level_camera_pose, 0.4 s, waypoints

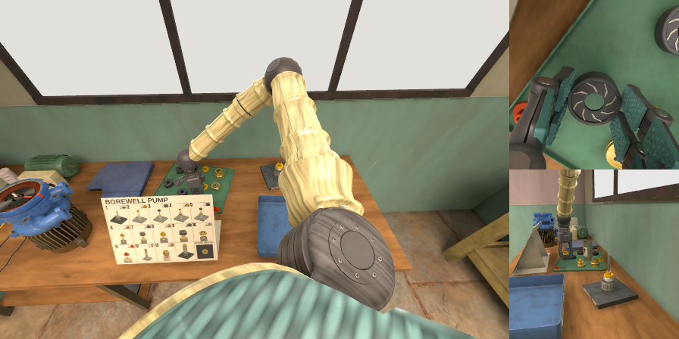R -275 785 605, 0 100 0, -27 0 96, 48. Base. Head -55 45. Camera 848, 0 71 70, 100 0 0
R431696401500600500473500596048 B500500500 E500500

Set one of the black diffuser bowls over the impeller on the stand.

R444680407500600500472500596044 E505499
